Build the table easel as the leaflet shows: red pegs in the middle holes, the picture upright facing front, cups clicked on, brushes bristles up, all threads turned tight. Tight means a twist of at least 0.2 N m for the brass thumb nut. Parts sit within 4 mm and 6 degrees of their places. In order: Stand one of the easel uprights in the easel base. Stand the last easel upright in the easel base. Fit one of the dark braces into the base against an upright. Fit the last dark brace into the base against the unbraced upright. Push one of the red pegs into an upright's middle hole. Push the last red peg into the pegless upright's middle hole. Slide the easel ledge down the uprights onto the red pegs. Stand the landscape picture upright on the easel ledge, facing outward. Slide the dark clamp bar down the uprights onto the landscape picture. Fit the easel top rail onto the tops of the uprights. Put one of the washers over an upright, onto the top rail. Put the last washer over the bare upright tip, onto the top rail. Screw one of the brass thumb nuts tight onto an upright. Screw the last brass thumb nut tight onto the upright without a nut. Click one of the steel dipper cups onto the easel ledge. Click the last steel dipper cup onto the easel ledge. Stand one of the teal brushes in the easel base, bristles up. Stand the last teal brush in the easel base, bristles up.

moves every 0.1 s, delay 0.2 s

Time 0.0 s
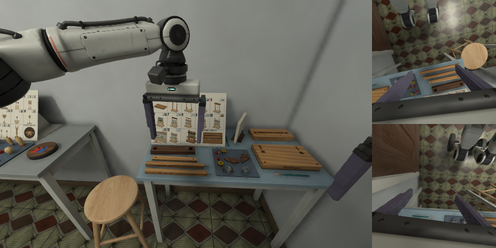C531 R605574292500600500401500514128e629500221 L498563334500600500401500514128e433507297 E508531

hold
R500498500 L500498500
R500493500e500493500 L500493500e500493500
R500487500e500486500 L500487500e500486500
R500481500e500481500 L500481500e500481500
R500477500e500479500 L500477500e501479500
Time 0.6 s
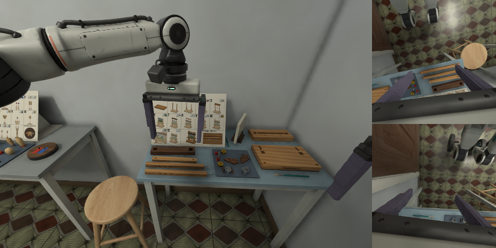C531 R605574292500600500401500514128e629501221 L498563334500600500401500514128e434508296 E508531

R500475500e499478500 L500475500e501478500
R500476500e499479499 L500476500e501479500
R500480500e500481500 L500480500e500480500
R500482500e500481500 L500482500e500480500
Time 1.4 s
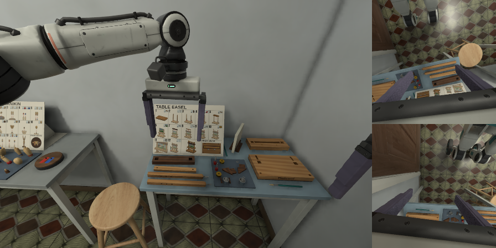C531 R605573292500600500401500514128e629500221 L498562334500600500401500514128e434508296 E508531

R500482500e500481500 L500481500e500481500
R500481500e500481500 L500481500e500481500
R500481500e500481500 L500481500e500481500
R500483500e501482501 L500483500e499482501
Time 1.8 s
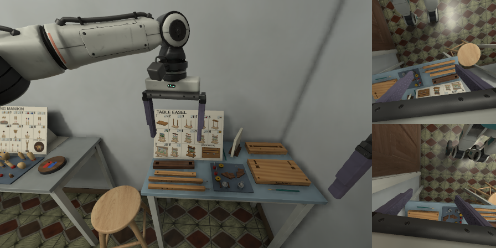C531 R605573292500600500401500514128e629500221 L498562334500600500401500514128e434508296 E508531

R500488500e501483501 L500488500e498484501
R500495500 L500495500e499491501
R500499500
hold
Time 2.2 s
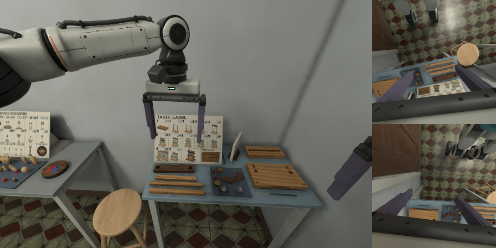C531 R605574292500600500401500514128e629500221 L498563334500600500401500514128e434508297 E508531

hold
hold
hold
B506500508
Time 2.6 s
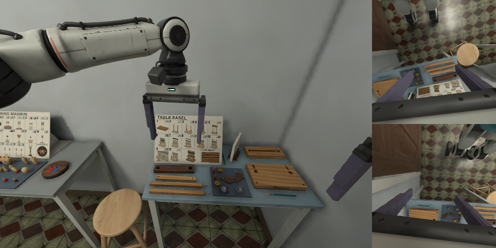C531 R605574292500600500401500514128e629500221 L498564334500600500401500514128e433508297 E508531

B517500524
R499501503 L499501502 B529501541
B538502553
L498501502 B541502558
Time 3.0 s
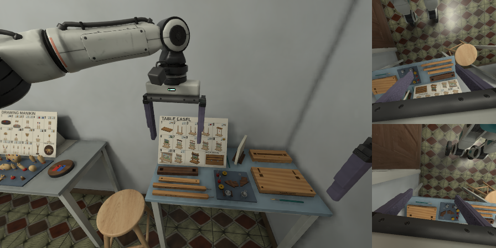C531 R605574292500600501401500514128e629500218 L498563334500600501401500514128e434508297 E508530

B539502554
B531501543
B519501527
L501499498 B506501510
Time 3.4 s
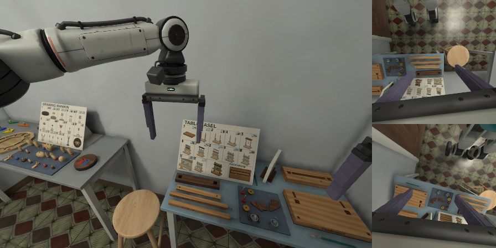C531 R605575292500600500401500514128e629499221 L497564334500600500401500514128e433507296 E508531

R501498496 L502498497
R501499497
hold
hold
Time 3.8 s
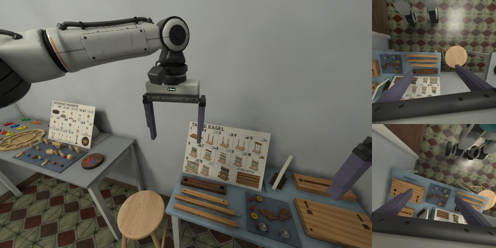C531 R605574292500600500401500514128e629499222 L498563334500600500401500514128e433508297 E508531

hold
L500500500
L500500500
hold
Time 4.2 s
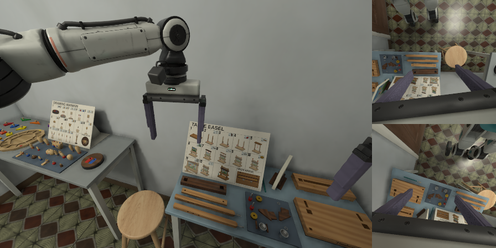C531 R605574292500600500401500514128e629500221 L498563334500600500401500514128e433508297 E508531

hold
E496504
E479523
E456548
E439566
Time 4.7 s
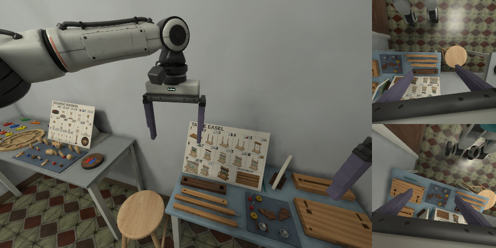C531 R605574293500600500401500513128e629500222 L497564334500600500401500513128e433507296 E507531

E442563
hold
hold
hold
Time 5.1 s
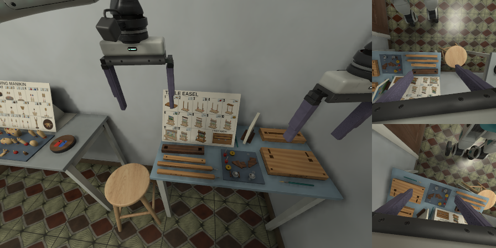C544 R588569315500600500400500492128e627494250 L474558332500600500400500492128e419502282 E495544

hold
hold
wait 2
R498498500500503505500
R496496499500507511500
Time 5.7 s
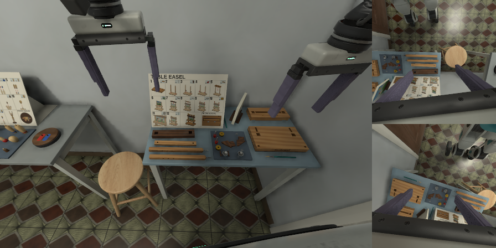C548 R583567321500600500401500486128e625492259 L468556331500600500401500486128e416500278 E492548

R495495498499509514500
R493495497499510515500
R491494496498510515500
R490494495497510515500
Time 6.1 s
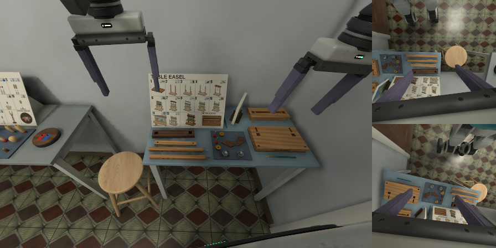C548 R581566320486599500401486495128e629497256 L468556331500600500401500486128e416500278 E492548

R490495495496510515500
R490496494495509515491
R489496493494509515500
R488497493493509514480
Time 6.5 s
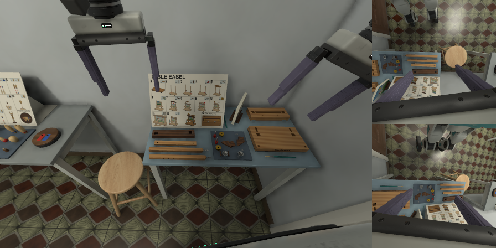C548 R577563318463593501408463511128e636507251 L468556331500600500401500486128e416500278 E492548

R488498492492509514500
R488500492491509514488
R487502492490508514500
R486504492490508514488
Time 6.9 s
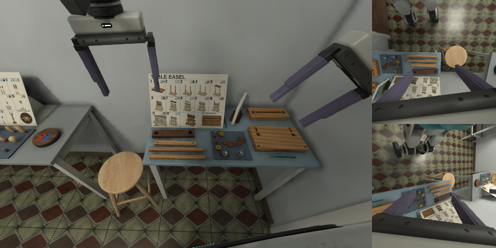C548 R572562315446584499419448526108e640519248 L468556331500600500401500486128e416500278 E492548

R485506492490508513500
R485509493488508512488
R484511494487507511500
R483513495487507511486
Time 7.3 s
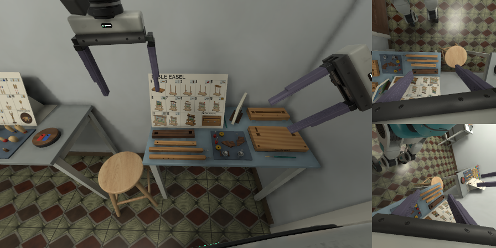C548 R566563312427568495438436547084e641535246 L468556331500600500401500486128e416500278 E492548

R481517496487507510500
R480520497486507510485
R477524499485507509500
R475528502485507508487
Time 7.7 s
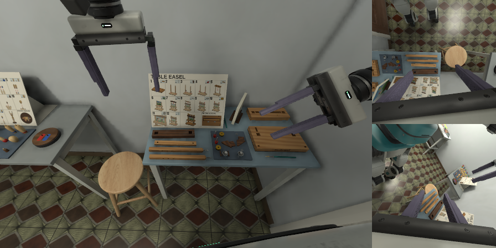C548 R558569309416553492455439565058e641545245 L468556331500600500401500486128e416500278 E492548

R473533505485508507500
R469537507485507506500
R467539509486506504500
R466539511487506502500
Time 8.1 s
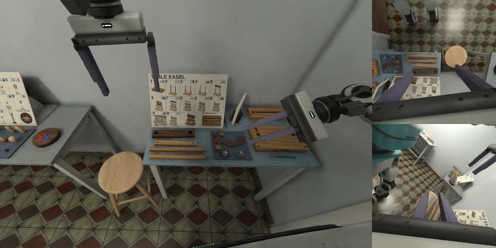C548 R547582310409539491471452583030e638553247 L468556331500600500401500486128e416500278 E492548

R466540512488506500500
R465539514489506499497
R465538515491506498497
R465538516492506497500
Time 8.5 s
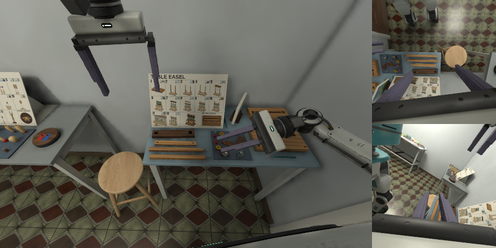C548 R531600314406533491480469593030e629572254 L468556331500600500401500486128e416500278 E492548

R465538517493506495500
R464537518494506494500
R464537518494506494500
R464537518494507493500
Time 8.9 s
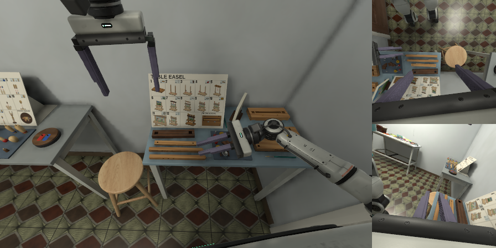C548 R515617321407535493487483598027e616583262 L468556331500600500401500486128e416500278 E492548

R465537519494507491500
R467537518495508489500
R475533515496508488500
R485526511497507489500
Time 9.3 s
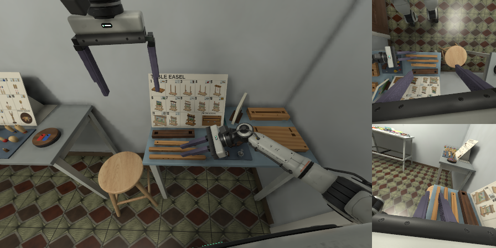C548 R498633329410544497494494600027e601589271 L468556331500600500401500486128e416500278 E492548

R494515506498504493500
R499505502500502497500
R501500500
hold
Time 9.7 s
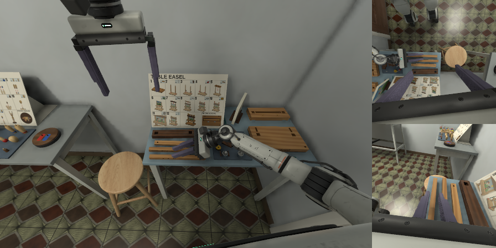C548 R490645334418557502502500600027e593590276 L468556331500600500401500486128e416500278 E492548

R501502500
R501510500
R500518500
R500521500
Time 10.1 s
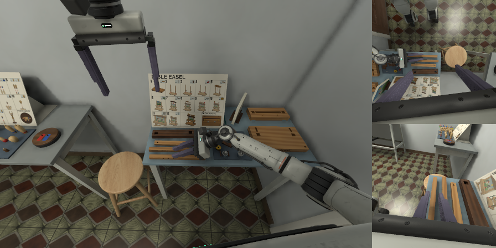C548 R491645334418557503503499600027e594590276 L468556331500600500401500486128e416500278 E492548

R500519500
R500511500
R500504500
hold
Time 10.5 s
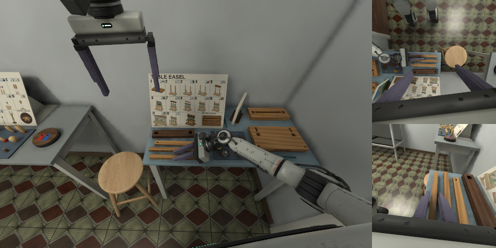C548 R491653334418557503503500600027e590592275 L468556331500600500401500486128e416500278 E492548

R500500500500500499473
hold
hold
hold
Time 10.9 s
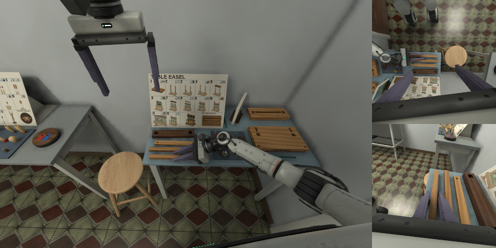C548 R491654334418557503503499600027e589592275 L468556331500600500401500486128e416500278 E492548

hold
hold
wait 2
R500486500
R501474500
